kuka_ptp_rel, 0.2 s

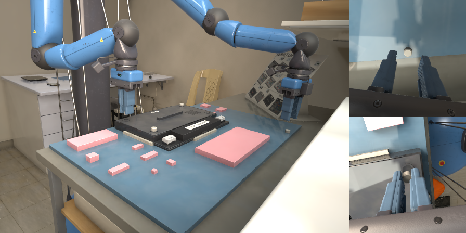R joints -19 -16 127 0 -111 -71, 312 -134 74, 0 0 -100, -100 -1 0, 13. L joints 3 48 36 0 -85 -17, 686 244 70, -1 0 -100, 25 97 0, 34. Torso joints 751. Base. Camera 879 -573 277, -62 73 -30, 75 66 5

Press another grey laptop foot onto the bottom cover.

R: GRIP(0.3)
L: PTP_REL {A1 0.12, A2 1.58, A3 -3.03, A4 -0.05, A5 1.66, A6 0.21}
